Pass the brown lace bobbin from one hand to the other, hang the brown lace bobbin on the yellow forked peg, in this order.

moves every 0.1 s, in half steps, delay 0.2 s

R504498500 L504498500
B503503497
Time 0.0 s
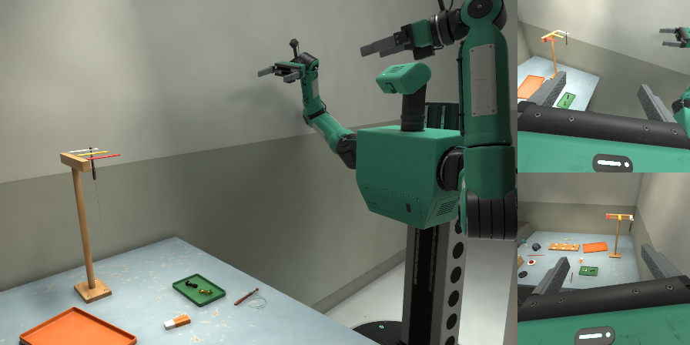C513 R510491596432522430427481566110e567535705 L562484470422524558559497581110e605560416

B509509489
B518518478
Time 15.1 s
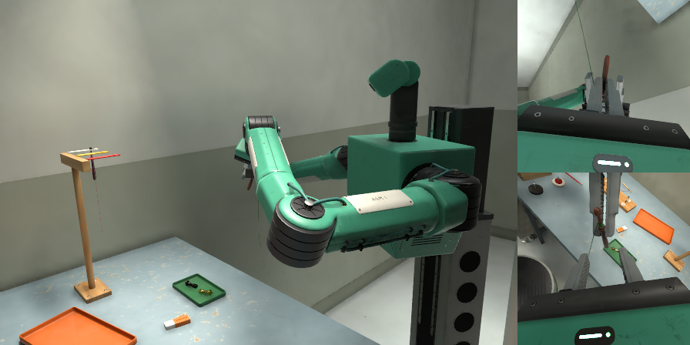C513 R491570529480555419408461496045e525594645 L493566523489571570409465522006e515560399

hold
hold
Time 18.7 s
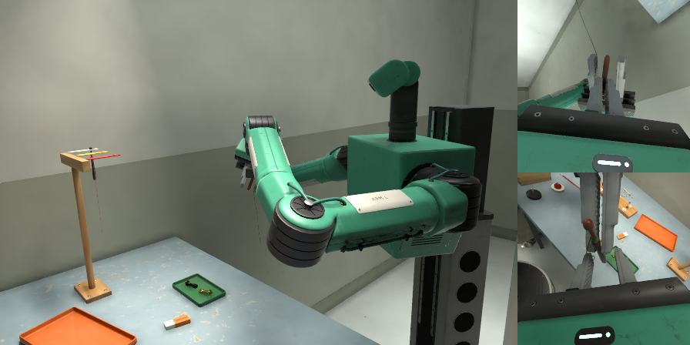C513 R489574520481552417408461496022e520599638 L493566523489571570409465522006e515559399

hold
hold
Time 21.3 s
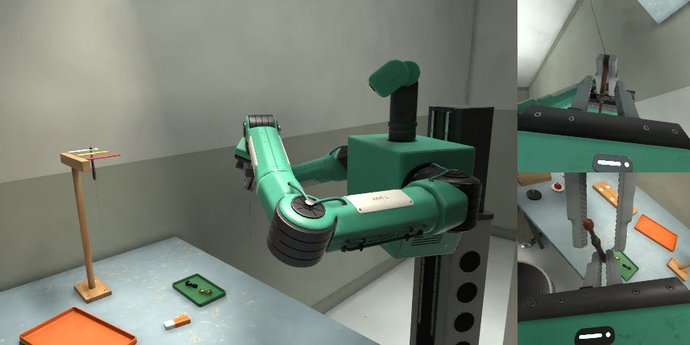C513 R489574520481552417408461496008e520599638 L493564522489571570409465522035e515559398

R420486496499522490500 L528476433
R400484495501530487500 L531484436
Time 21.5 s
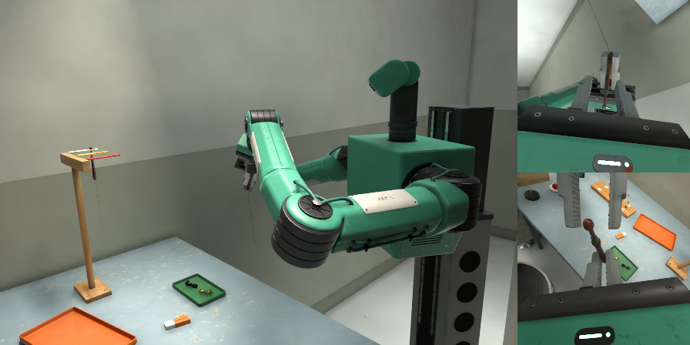C513 R486574520480552417407462498008e519599638 L495561517489571570409465522035e517558394

R389482496500532485500 L529490447
R385482497500534485500 L523492461
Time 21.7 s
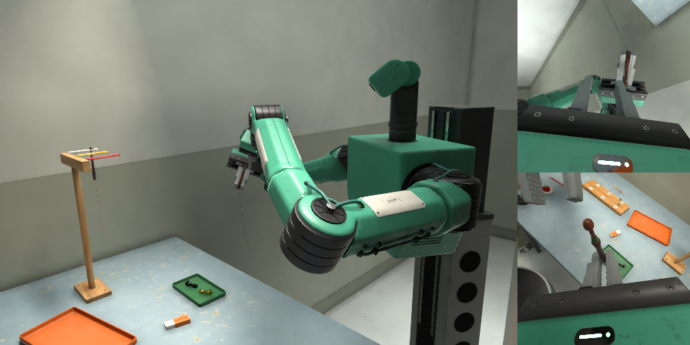C513 R478572520476553419406466505008e516598635 L497558509489570570409464522035e521558389

R384482498498534486500 L513498480
R384482498498534486500
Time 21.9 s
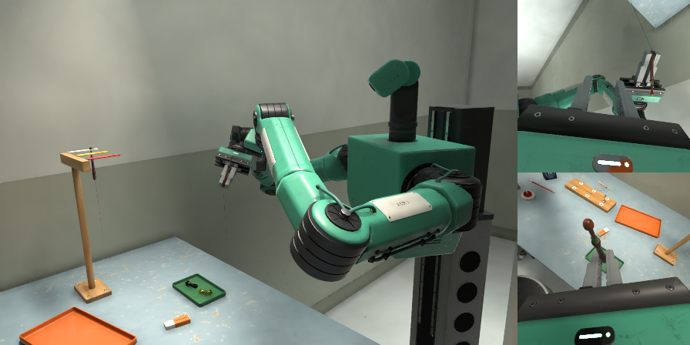C513 R467571519471555422405471515008e511596631 L500557504489570570409464522035e525558384

R386482499500534485500
R386480499500534485500
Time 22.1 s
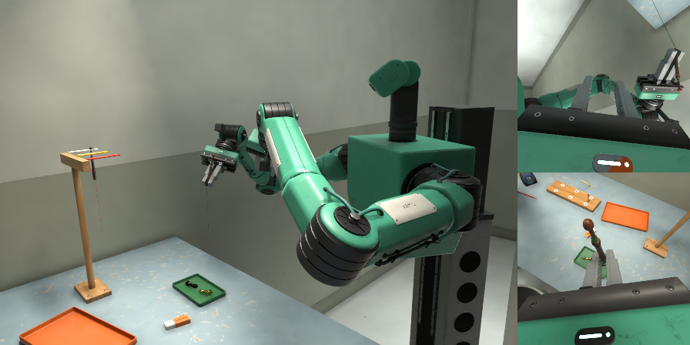C513 R454569519464556425407477527008e507594626 L502557501489570570409464522035e527558382

R385480497500534485500
R387482497498534486500
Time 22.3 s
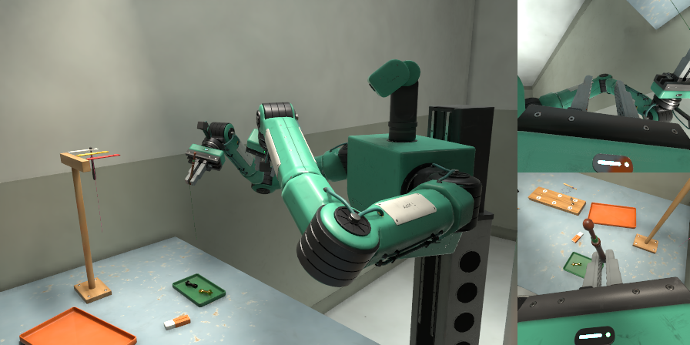C513 R442568519459558430409482538008e502591621 L502557501489571570409465522035e527558382

R386482499498536486500
R386482499500534485500
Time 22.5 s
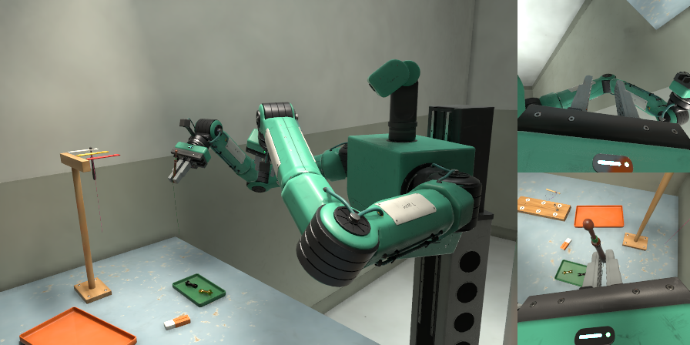C513 R430566519455561435413487548008e498588615 L502557501489571570409465522035e526558382

R389480496500532485500
R399480492499530488500
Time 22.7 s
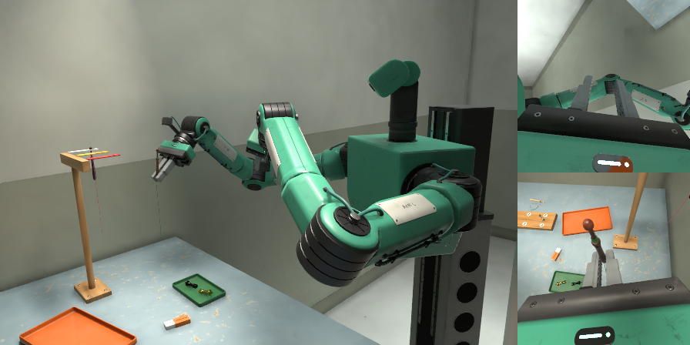C513 R417564519451563440419493559008e494584609 L502557501489571570409465522035e526558382

R421476484500520494500
R447476481501512498500
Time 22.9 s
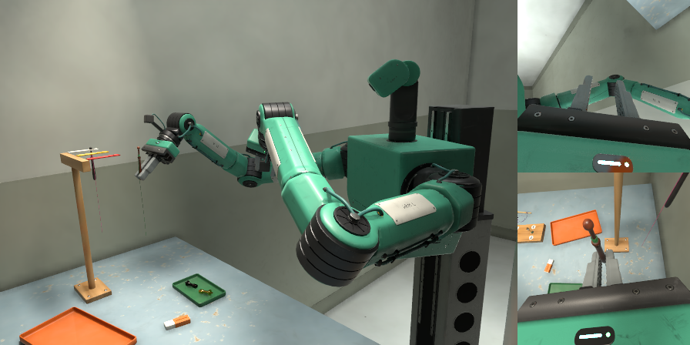C513 R405563519448566446426497567008e490578601 L502557501489571570409465522035e526558382

R476484488
hold
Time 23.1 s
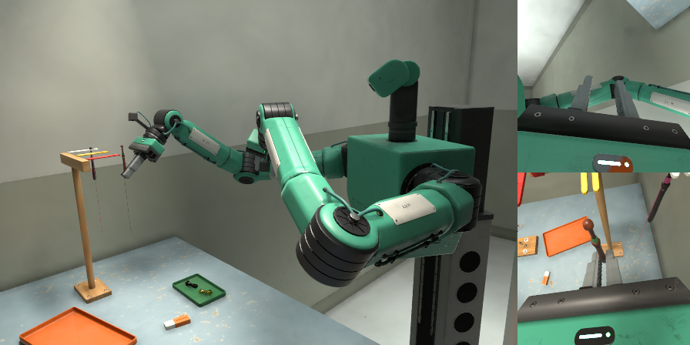C513 R396561517446568450432500573008e487573594 L502557501489571570409465522035e526558382

R502498501 L502498501
hold
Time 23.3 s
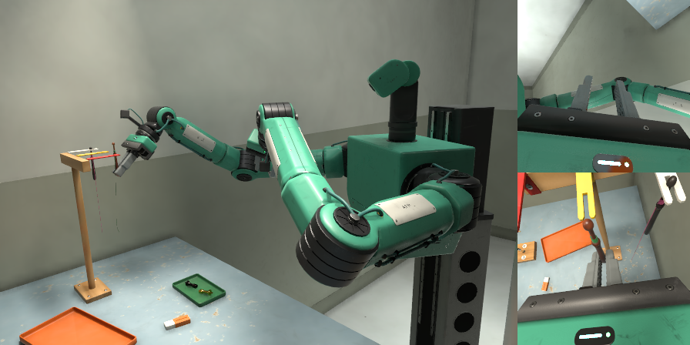C513 R393559515446569452433499574008e486570590 L502557501489571570409465522035e526558382

R502498499
hold
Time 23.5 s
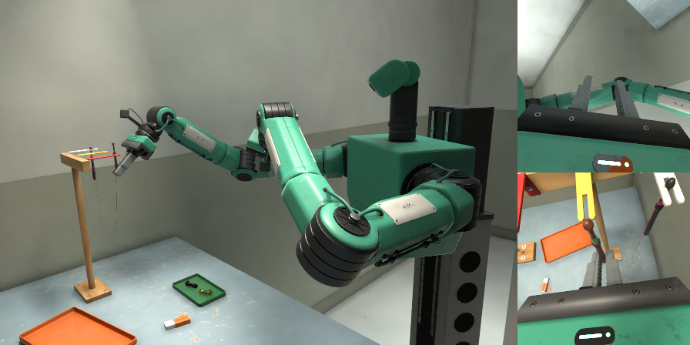C513 R393559516445568452433499575008e486570590 L502557501489571570409465522035e526558382

hold
hold
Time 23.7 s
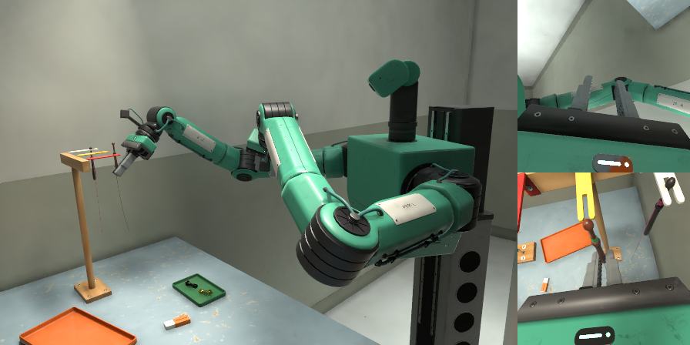C513 R393559516445568452433499575008e486570590 L502557501489571570409465522035e527558382

hold
hold
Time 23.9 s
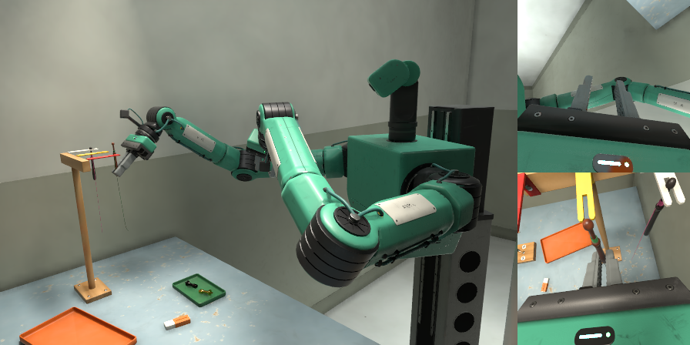C513 R393559515445568452433499575008e486570590 L502557501489571570409465522035e527558382

hold
hold
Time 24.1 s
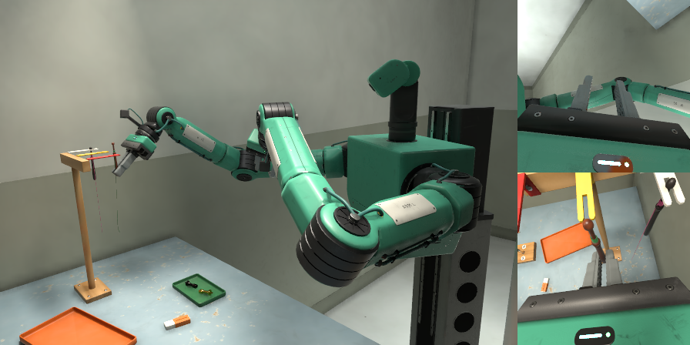C513 R393559515445568452433499575008e486570590 L502557501489571570409465522035e527558382

hold
hold
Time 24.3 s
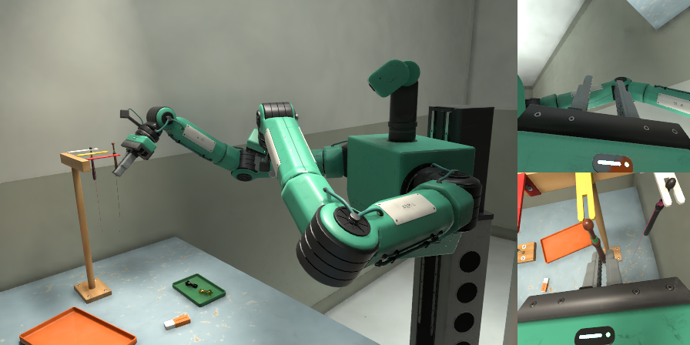C513 R393559515445568452433499575008e486570590 L502557501489571570409465522035e527558382

hold
hold
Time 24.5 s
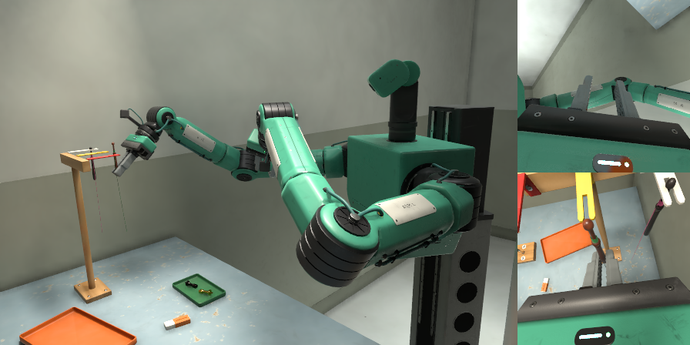C513 R393559515445568452433499575008e486570590 L502557501489571570409465522035e527558382

hold
hold
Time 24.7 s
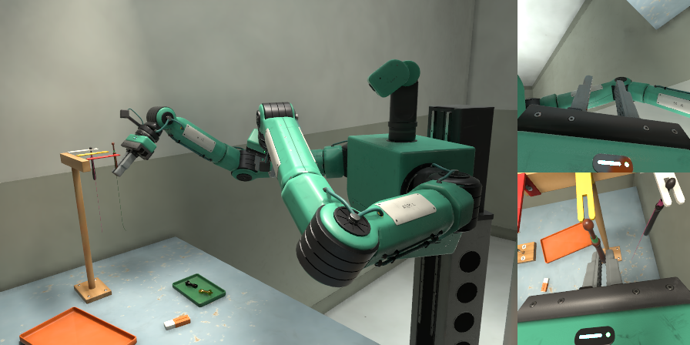C513 R393559515445568452433499575008e486570590 L502557501489571570409465522035e526558382

hold
hold
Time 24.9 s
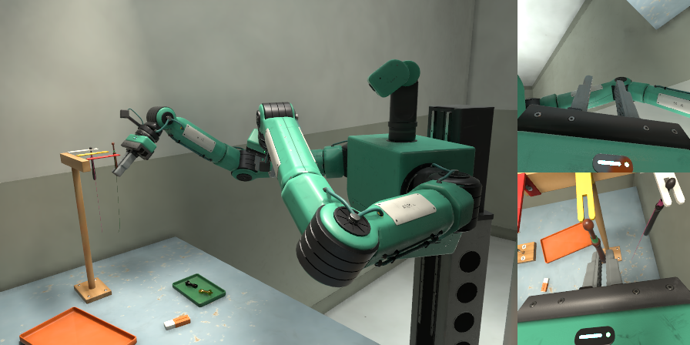C513 R393559515445568452433499575008e486570590 L502557501489571570409465522035e526558382

hold
hold
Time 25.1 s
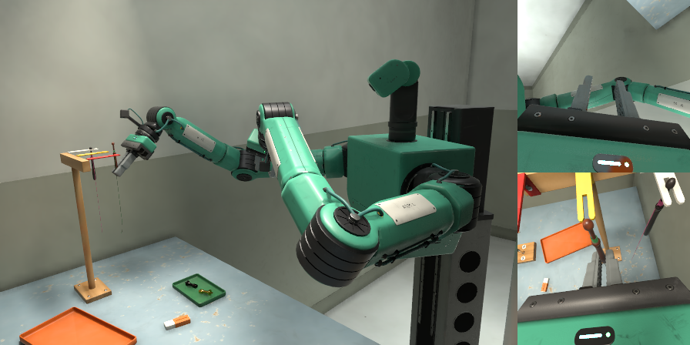C513 R393559515445568452433499575008e486570590 L502557501489571570409465522035e526558382

hold
hold
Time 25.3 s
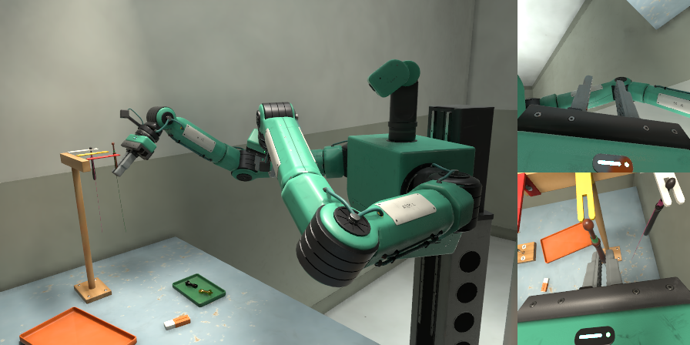C513 R393559515445568452433499575008e486570590 L502557501489571570409465522035e526558382

hold
hold
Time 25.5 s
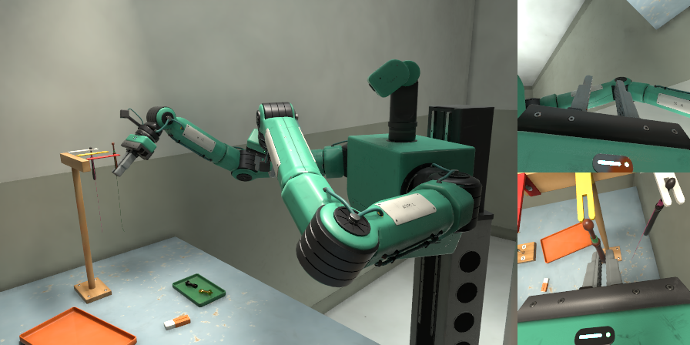C513 R393559515445568452433499575008e486570590 L502557501489571570409465522035e526558382

hold
hold
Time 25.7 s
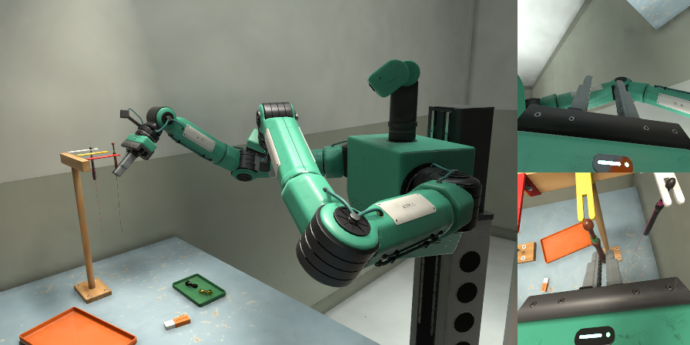C513 R393559515445568452433499575008e486570590 L502557501489571570409465522035e526558382

hold
hold
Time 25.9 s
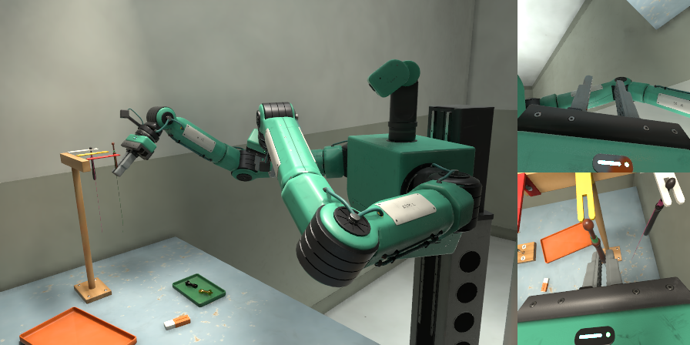C513 R393559515445568452433499575008e486570590 L502557501489571570409465522035e526558382

hold
hold
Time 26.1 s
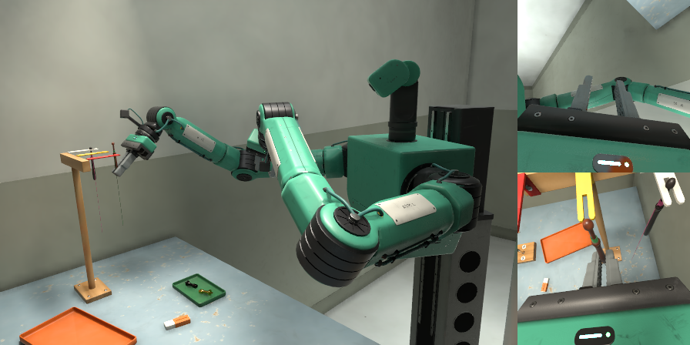C513 R393559515445568452433499575008e486570590 L502557501489571570409465522035e526558382

hold
hold
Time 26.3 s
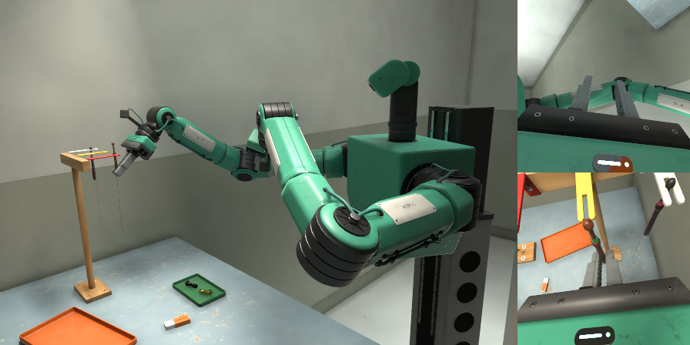C513 R393559515445568452433499575008e486570590 L502557501489571570409465522035e526558382

hold
hold
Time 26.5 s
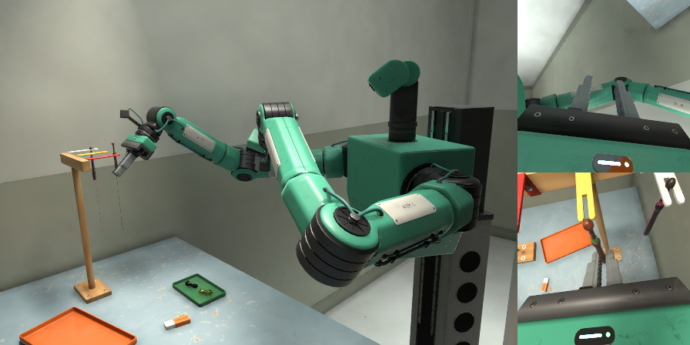C513 R393559515445568452433499575008e486570590 L502557501489571570409465522035e526558382

hold
hold
